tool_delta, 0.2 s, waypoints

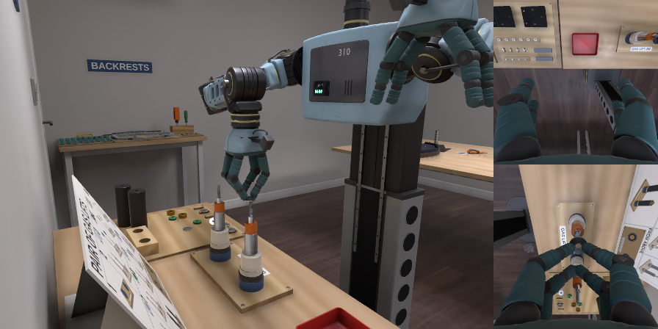R -3 201 674, 0 100 0, -85 0 -52, 8, tips 18 -9 131, 19 16 131, -19 6 130, -19 -5 130. L 242 4 447, 0 100 0, -51 0 86, 112, tips 19 66 131, 19 -66 131, -19 -66 131, -19 66 131. Base. Camera 416, 0 21 98, 100 0 0

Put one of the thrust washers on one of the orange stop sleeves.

R508500502500500500492t500511495i500483493m500487493r500513493 L500500500 B500500500
